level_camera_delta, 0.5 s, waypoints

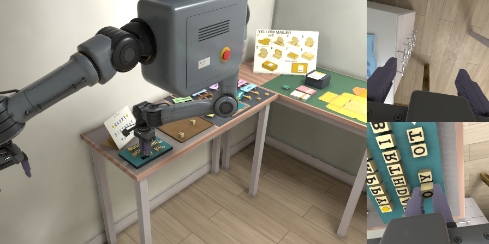R -170 927 1244, 0 100 0, 70 0 -71, 18. L -586 792 895, 0 100 0, 71 0 71, 94. Base. Camera 977, 0 53 85, 100 0 0

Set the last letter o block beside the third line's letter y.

R500510500500500500482 L500500500 B499500500
